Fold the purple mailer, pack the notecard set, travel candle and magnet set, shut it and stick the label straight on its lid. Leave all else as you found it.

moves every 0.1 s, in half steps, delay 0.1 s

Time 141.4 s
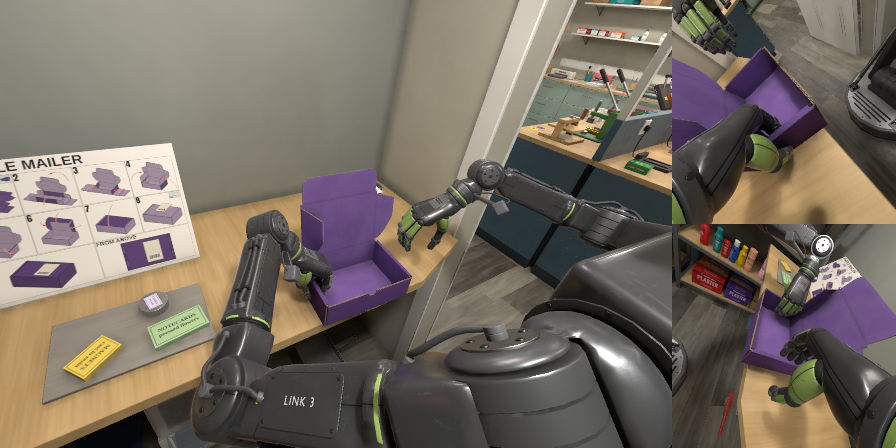C535 R564617400491600499402491482051t515514624i521580625m504580625r488580621l472582609e662587387 L498641376495600498408495460003t515460622i520441625m505442624r488443621l473443609e480604298

R527486505498534503500 L475506527
R528486512500534504500 L475506527499496502500
R527490521501536503500 L476504525
R527494530499536502500 L477506523
R527494537501536503500 L483506513
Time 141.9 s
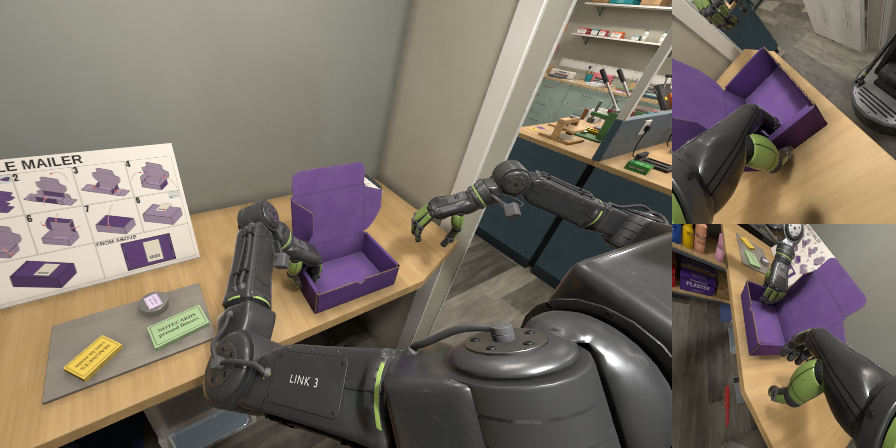C535 R572614403488599502402488515050t515514624i521580625m504579625r488580621l472582609e673586384 L492641384495600498409495458003t515460622i520441625m505442624r488443621l473443609e482601305

R528496542501536503500
R528496542502534501500
R527496544502534501500
R527496544502536501500
R525496540501534503500
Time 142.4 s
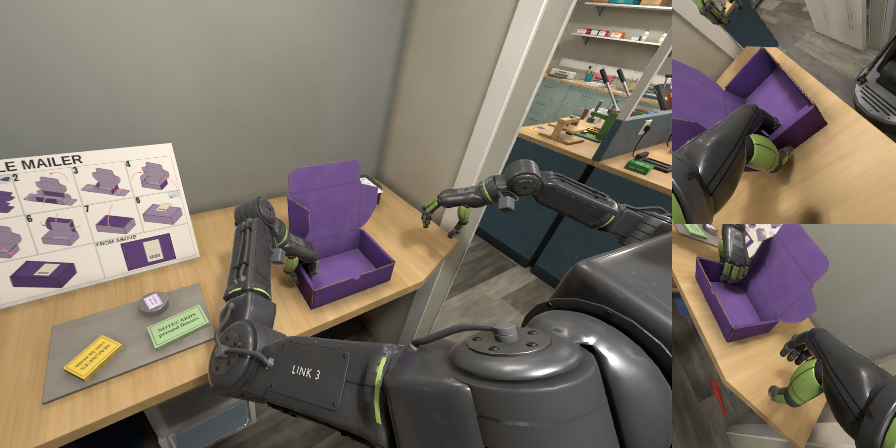C535 R579613415488599506413486547050t515514624i521580625m504579625r488580621l472582609e678585381 L491641386495600499409495458003t515460622i520441625m505442624r488443621l473443609e482600308

R515498523502520501500
R506498506
R501498498
R499498497500500500500
L499498497500500500500
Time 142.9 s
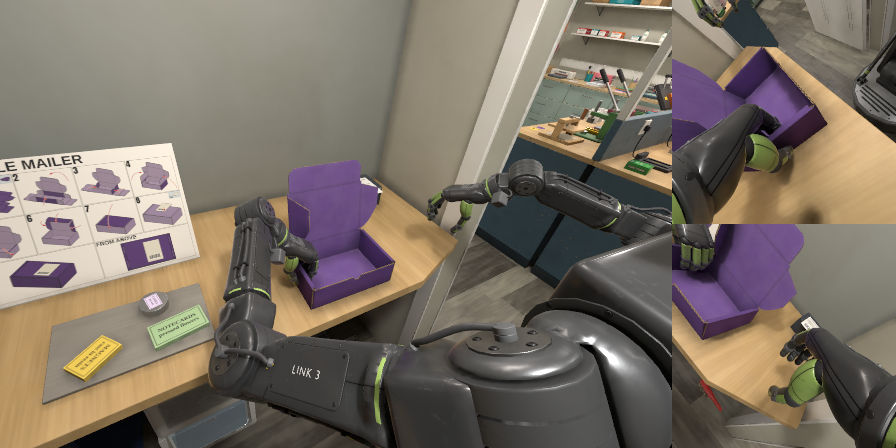C535 R583612421488599509422485560050t515514624i521580625m504579625r488580621l472582609e679585380 L491641386495600499409495458003t515460622i520441625m505442624r488443621l473443609e482600308

hold
hold
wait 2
R501498498 L499500497t502482493i500510496m500505498r500502499
L499504497497498501500t500496499i500502500m500501500r500501500
L499506497t500502500i500499500m500498500r500498500l500498500
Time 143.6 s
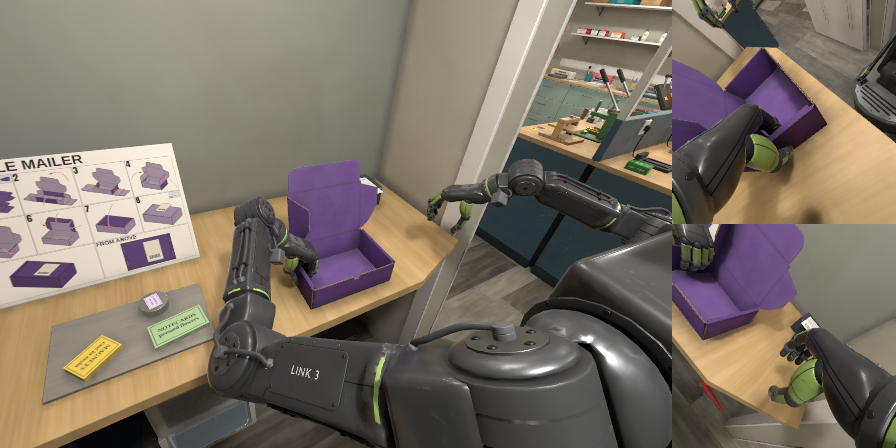C535 R583613421488599509422485560050t515514624i521580625m504579625r488580621l472582609e679585380 L491641386495600499409495458004t515461622i520441625m504442624r488443621l473443609e482600307

Lt500503500i500496500m500496500r500496500
Lt500508500i500493500m500493500r500496500l500493500
Lt500511501i501492500m500491501r500491501l500487500
Lt500509501i501495500m500495501l500489500
L501496498i501499500l500494500
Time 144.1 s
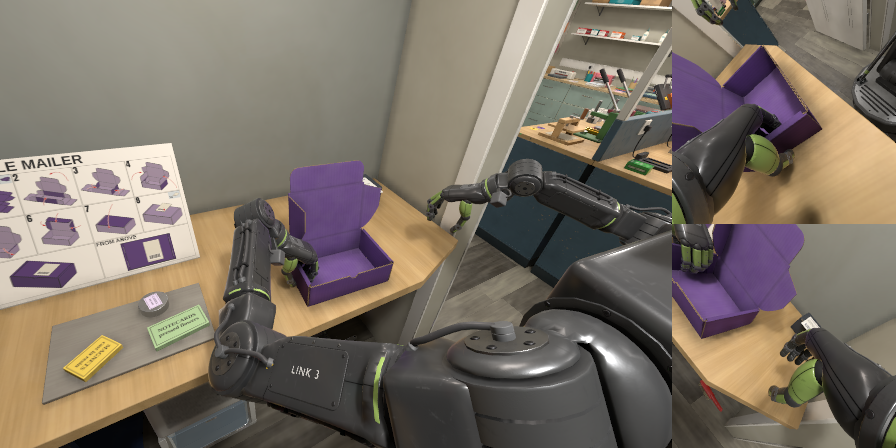C535 R583613421488599509422485560050t515514624i521580625m504579625r488580621l472582609e679585380 L490642386495600498410495458019t515469623i520434625m504435624r488438621l473436609e482600307

hold
hold
L501496498
L501490503501500498500
L501484505503500495500
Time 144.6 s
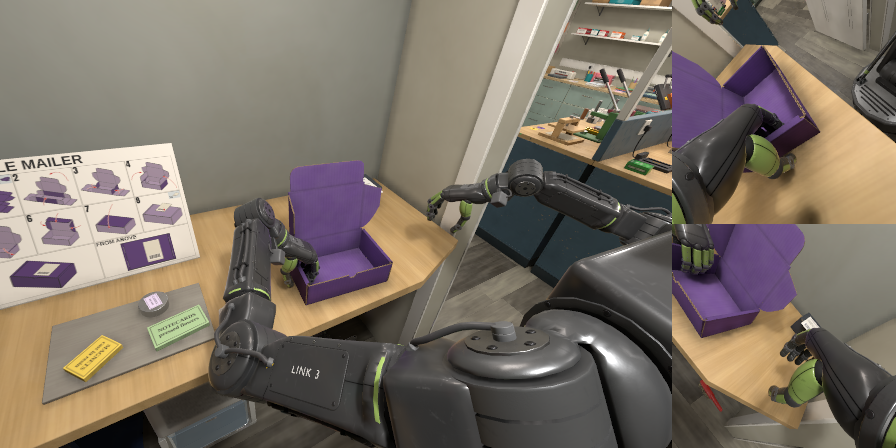C535 R583613421488599509422485560050t515514624i521580625m504579625r488580621l472582609e679585380 L490642386495600498410494458026t515474624i521433625m504433625r488432622l473430609e482600308

L501482505504498493500
L501472503503498495500
L500444500503494495500
L495428497504492493500
L482438487504492493500
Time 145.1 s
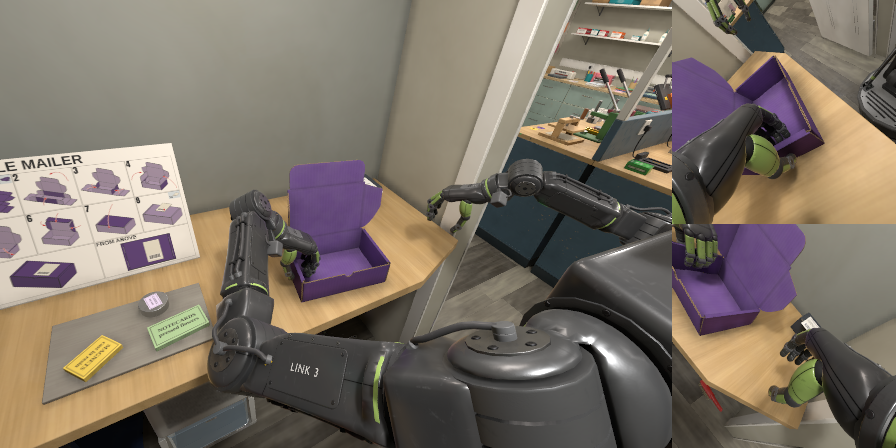C535 R583613421488599509422485560050t515514624i521580625m504579625r488580621l472582609e679585380 L491634388500600500410500456026t515474624i521433625m504433625r488432622l473430609e481598308

L475460480501492494500
L483482485
hold
hold
hold
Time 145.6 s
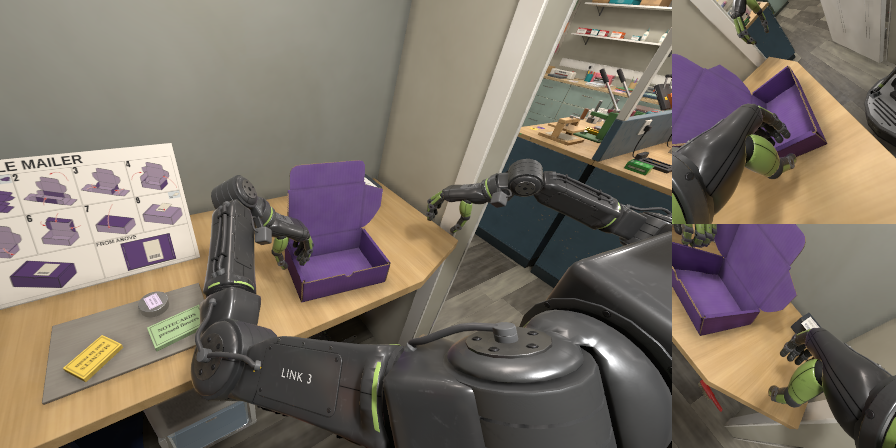C535 R583613421488599509422485560050t515514624i521580625m504579625r488580621l472582609e679585380 L487625385504600502413505451026t515474624i521433625m504433625r488432622l473430609e478596305

L495500497500512500500
L489502496500522500500
L492508498500516500500
L498516499
L501518498
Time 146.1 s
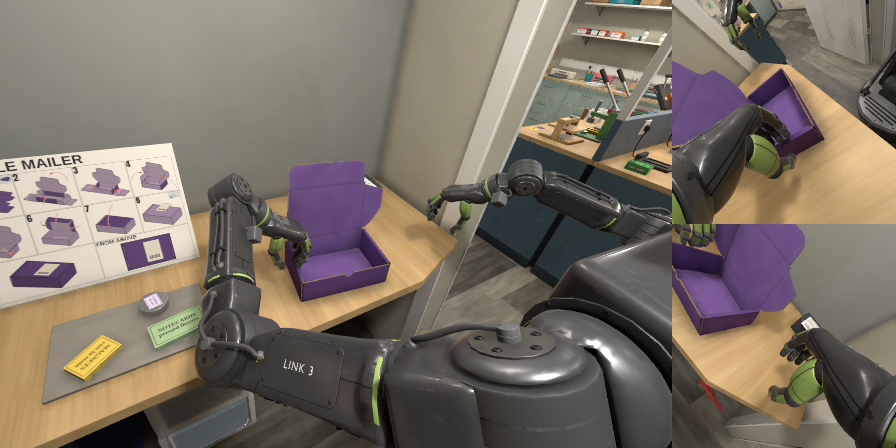C535 R583613421488599509422485560050t515514624i521580625m504579625r488580621l472582609e679585380 L485626385504600502408505460026t515474624i521433625m504433625r488432622l473430609e479594308

L500522496
L500528496t500500501i500499501m499498502
L498536496
Lm499496503
L496534495i500496502m499495504
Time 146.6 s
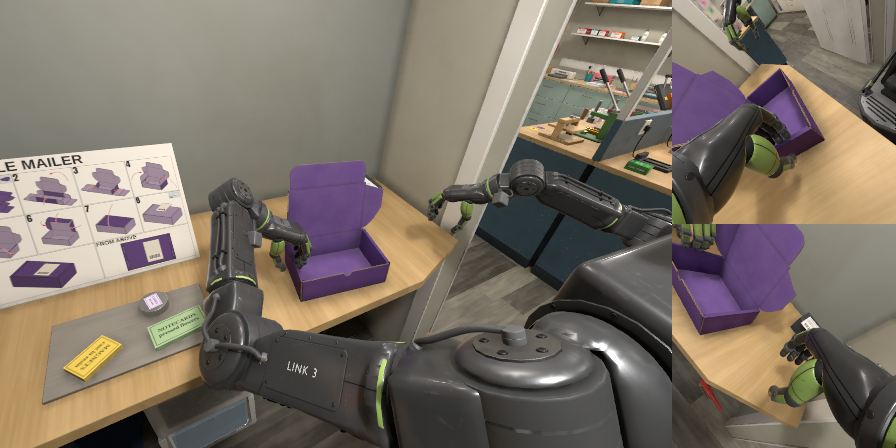C535 R583612421488599509422485560050t515514624i521580625m504579625r488580621l472582609e679585380 L486628385505600504408506461023t515474624i521436624m504436623r488432622l473430609e479595308

Li500495502m499494504
Li501494502m499493505
Li501493502m500492505
Lm500491505
L494530494t500505500i501487502m499485505r500495500l500495500
L492512498495502504500t500517500i500474501m499472504r500488500l500483500
L489490498t500521499i500468499m499462502r500481500l500480499
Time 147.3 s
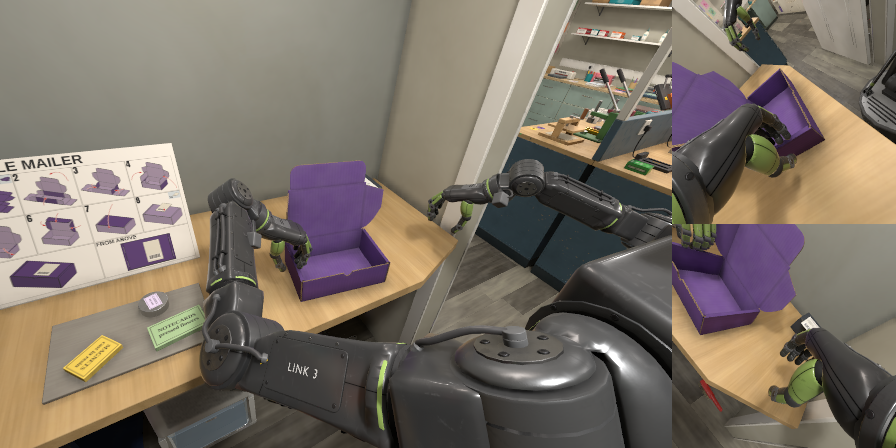C535 R583612421488599509422485560050t515514624i521580625m504579625r488580621l472582609e679585380 L485628385506600504408507461025t515475625i521434625m504435623r488431622l473429609e479595308

L485470486496494502500i500479498m499463501r500484500
L479452469499482502500i500496499m500492498r500489500
L473462456499474502500t500503500i500505500m501509499
L467480457500468500500i500506501m501512500
L466492463500464500500m500507500
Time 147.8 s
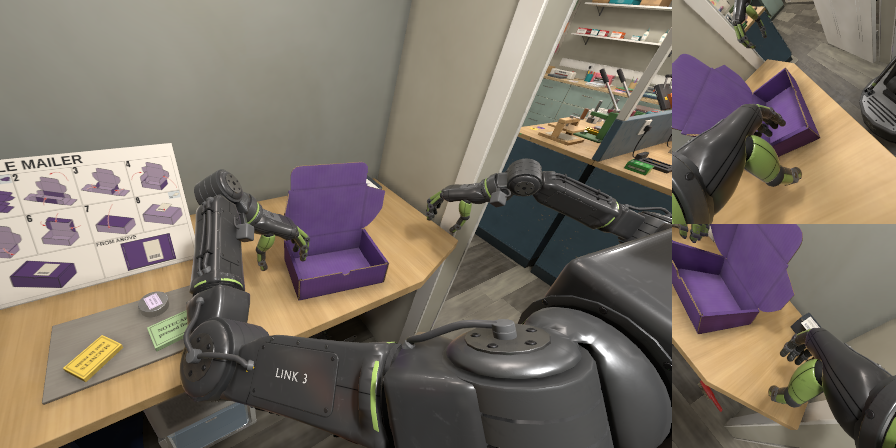C535 R583613421488599509422485560050t515514624i521580625m504579625r488580621l472582609e680585380 L480621381504600502413504452075t515495624i521407625m504403625r488410622l473409608e475594302

L467496466500464500500m500503500
L469498470500464500500
L471498474500464500500
L474500478500464500500
L476500481500464500500
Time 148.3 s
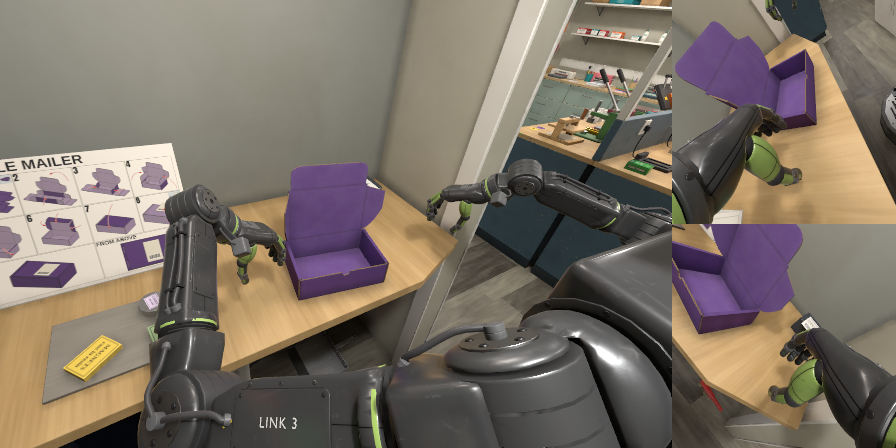C535 R583613421488599509422485560050t515514624i521580625m504579625r488580621l472582609e679585380 L471620372503600504434504425070t515496624i521410626m504410625r488410622l473409608e471595287

L478502482500464500500e493494461
L477504484499464502500
L479504485497466501500
L480504486498464499500
L479504488500464500500
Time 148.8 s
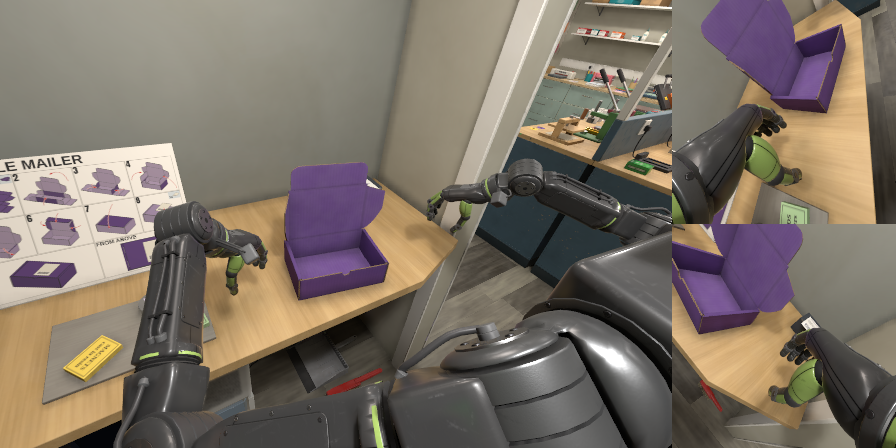C535 R583612421488599509422485560050t515514624i521580625m504579625r488580621l472582609e679585380 L464621368501600503463504407070t515496624i521410626m504410625r488410622l473409608e470595276

L481506489499464502500
L481506489499464502500
L481506489500464500500
L481504489500464500500
L481504489499464502500
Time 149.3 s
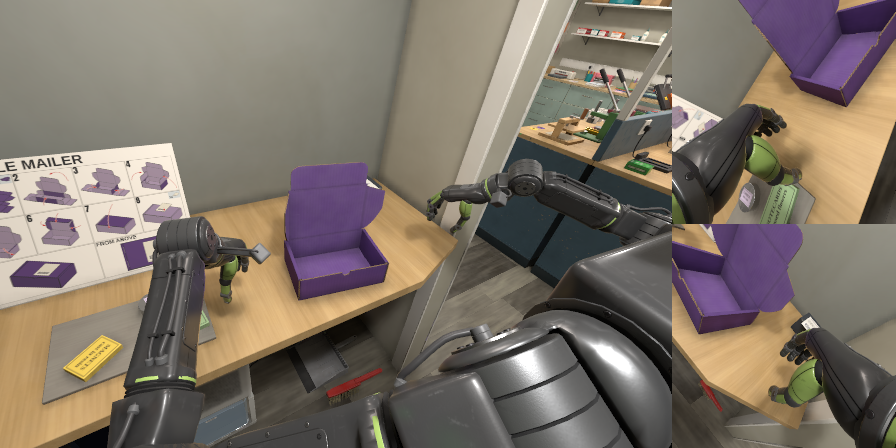C535 R583613421488599509422485560050t515514624i521580625m504579625r488580621l472582609e679585380 L458623365501600503496503400070t515496624i521410626m504410625r488410622l473409608e470594268

L481506489497466501500
L481506489498466499500
L479506488500464500500
L481506489499464502500
L479506488497464501500
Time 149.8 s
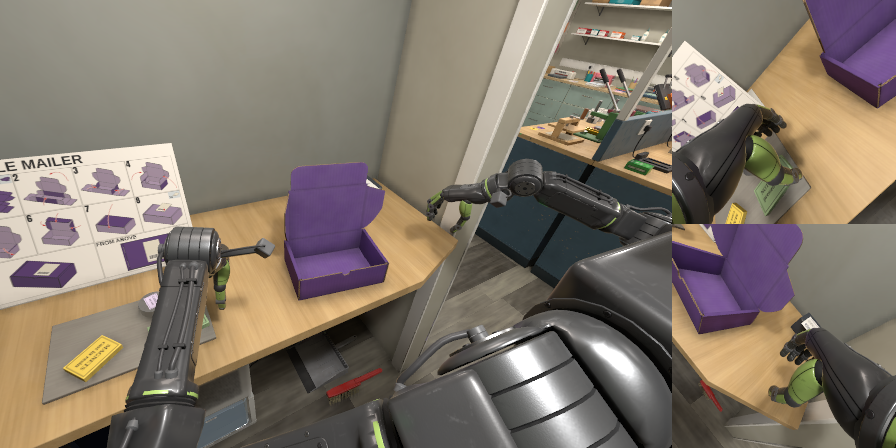C535 R583613421488599509422485560050t515514624i521580625m504579625r488580621l472582609e679585380 L452625362500600502530502405070t515496624i521410626m504410625r488410622l473409608e471595265

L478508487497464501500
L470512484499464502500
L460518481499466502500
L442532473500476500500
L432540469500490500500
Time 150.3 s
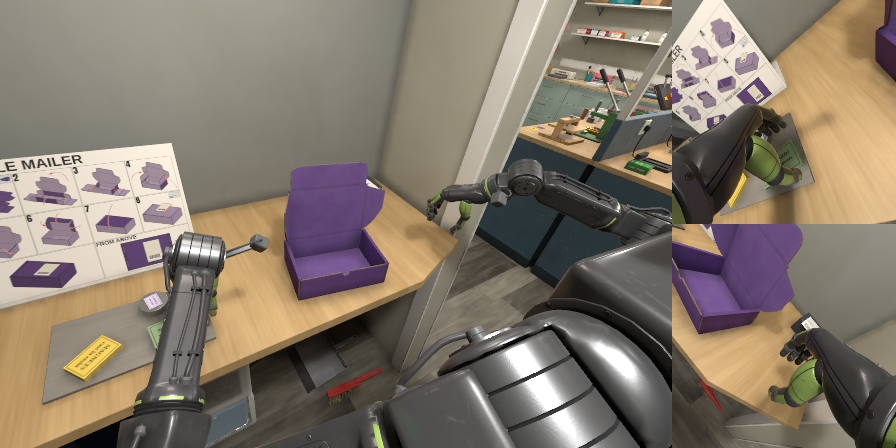C535 R583613421488599509422485560050t515514624i521580625m504579625r488580621l472582609e679585380 L444629359499600500560501420070t515496624i521410626m504410625r488410622l473409608e472597265

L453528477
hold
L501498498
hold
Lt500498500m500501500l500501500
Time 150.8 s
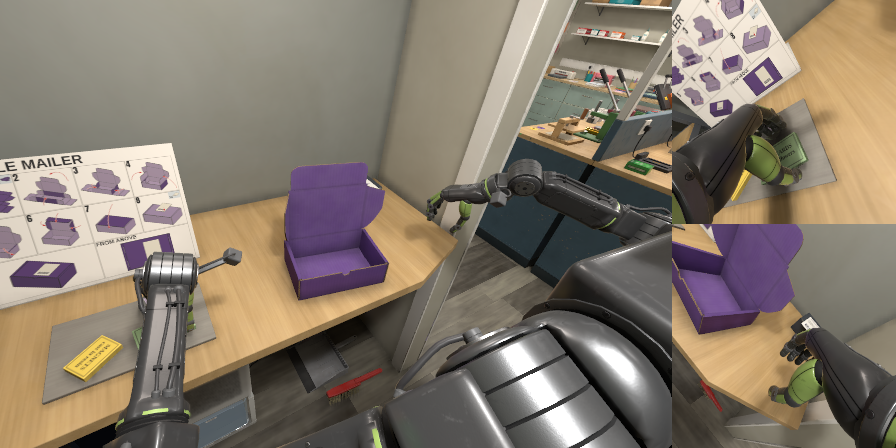C535 R582613421488599509422485560050t515514624i521580625m504579625r488580621l472582609e679585380 L434635355499600501563501423070t515496624i521410626m504410625r488410622l473409608e472597263

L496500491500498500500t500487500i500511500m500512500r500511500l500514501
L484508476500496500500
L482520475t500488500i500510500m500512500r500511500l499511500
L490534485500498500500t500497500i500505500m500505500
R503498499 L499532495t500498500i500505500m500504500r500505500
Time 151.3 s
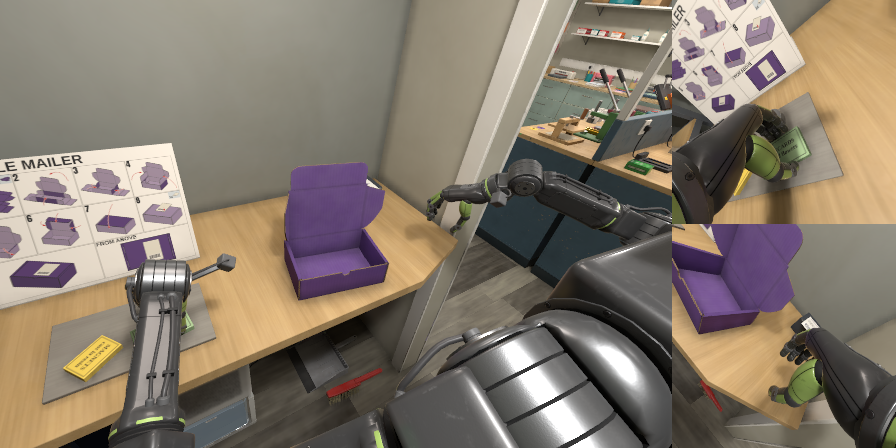C535 R583613421488599509422485560050t515514624i521580625m504579625r488580621l472582609e679585380 L431637351499600500565501424047t515484624i521421626m504422625r488421622l473423609e473597261

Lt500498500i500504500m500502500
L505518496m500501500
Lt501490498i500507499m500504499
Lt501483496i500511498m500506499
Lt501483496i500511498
